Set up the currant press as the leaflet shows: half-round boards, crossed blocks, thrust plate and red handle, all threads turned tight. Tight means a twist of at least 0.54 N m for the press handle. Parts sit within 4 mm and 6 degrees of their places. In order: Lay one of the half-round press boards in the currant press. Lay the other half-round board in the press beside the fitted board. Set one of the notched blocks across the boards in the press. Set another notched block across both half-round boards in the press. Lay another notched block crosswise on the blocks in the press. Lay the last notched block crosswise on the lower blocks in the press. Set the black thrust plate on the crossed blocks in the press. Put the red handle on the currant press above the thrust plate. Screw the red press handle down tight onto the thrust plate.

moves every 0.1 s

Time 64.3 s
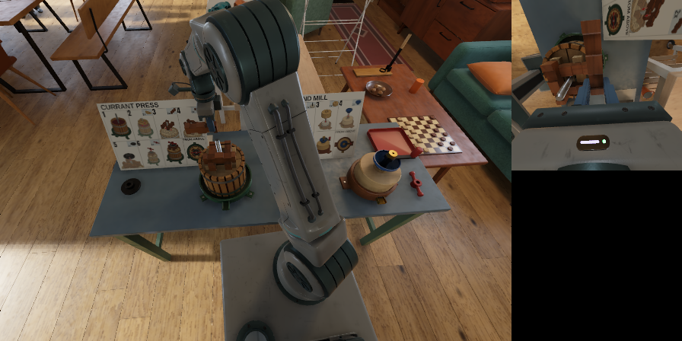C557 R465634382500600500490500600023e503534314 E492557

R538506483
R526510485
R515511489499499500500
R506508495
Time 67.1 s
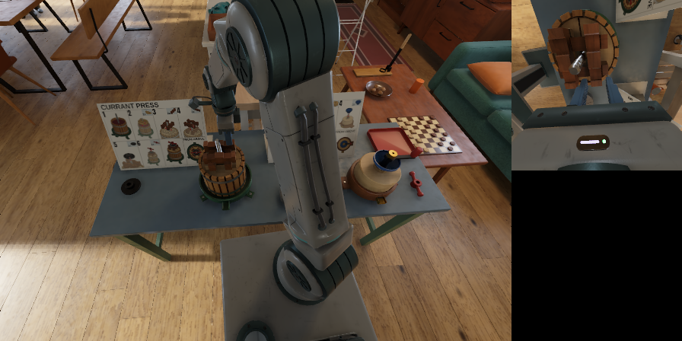C557 R478637373499600500489500599033e509529309 E492557

R490484526499501506500
R478490536499500510500
R464494536499500514500
R453498521499500515500
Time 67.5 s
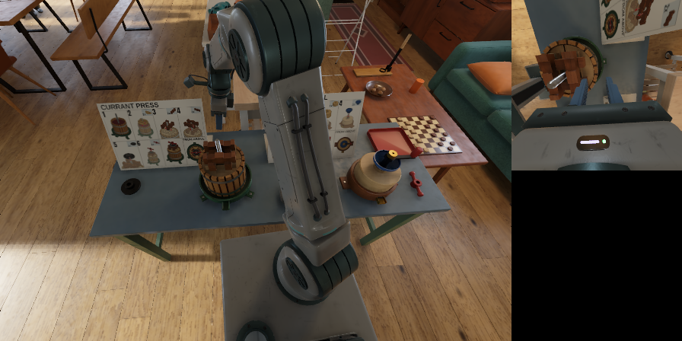C557 R466633387483599498490501600033e509533317 E492557

R446500504499500514531
R443503491500501512500
R444506484500502510500
R446508480500502509500
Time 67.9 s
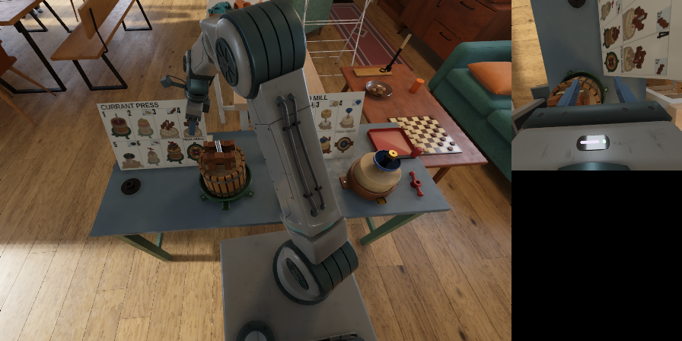C557 R442635382467594497492500600064e504536320 E492557

R448511479500502509500e489506502
R449515479500502508500e487508504
R451517480500503507500
R451520480500503507500
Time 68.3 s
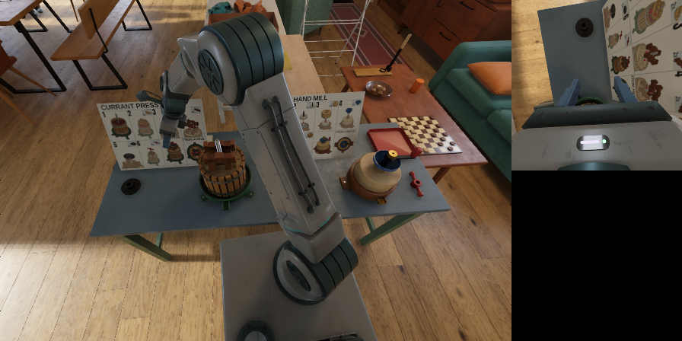C557 R420642373457590498496500600064e497540321 E492557

R453523482500504507500
R454527484500504507500
R455529485500504507500
R456531487501505507500
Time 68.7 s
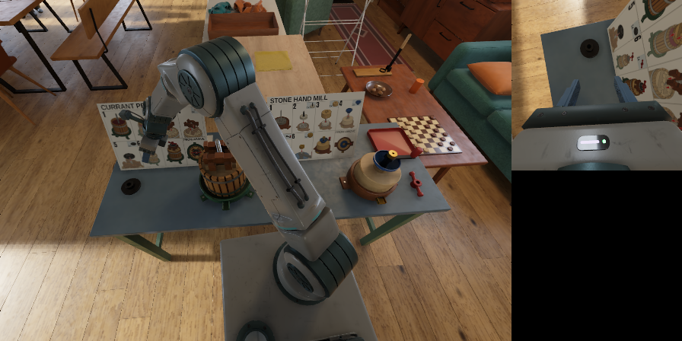C557 R400654366448585500502501600064e488548324 E492557

R457533488501505506500
R458535490501505506500
R459536490501505506500
R461537492501505506500
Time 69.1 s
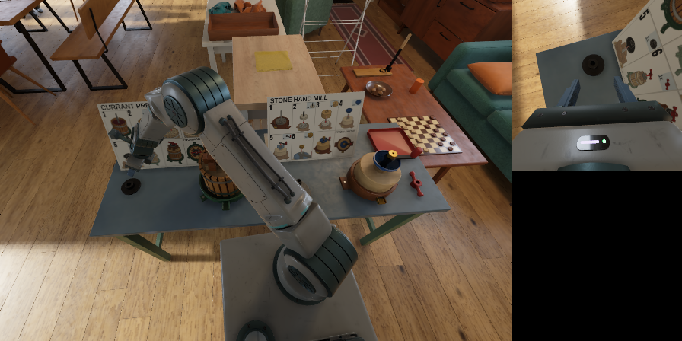C557 R382669360441581505509500600064e476562327 E492557

R463538492501505505500
R467539495501504504500
R471536496501504504500
R479529499501503503500
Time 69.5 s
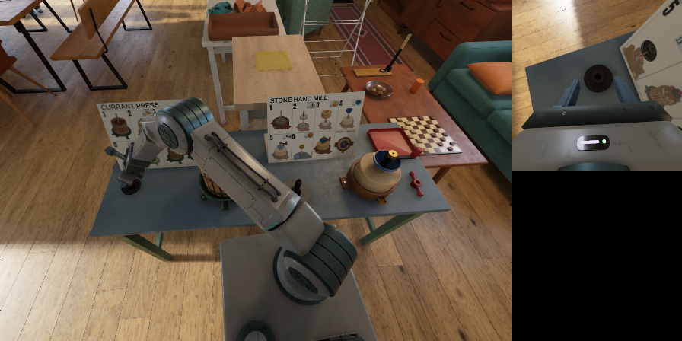C557 R368685358437577510516501599064e467579329 E492557

R487521500
R494511501501501501500
hold
hold
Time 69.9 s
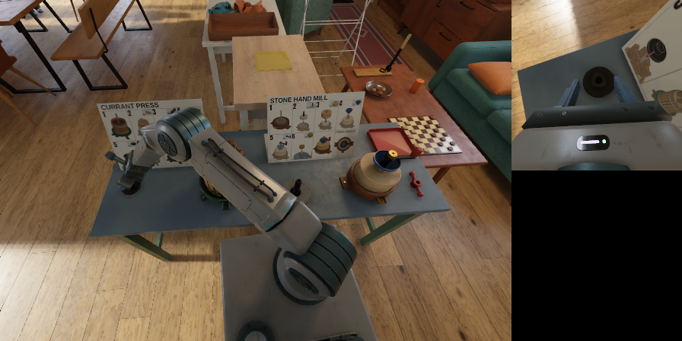C557 R366689358437577511517500599064e464585329 E492557

hold
R495508502499500500500
R491516504
R491521503
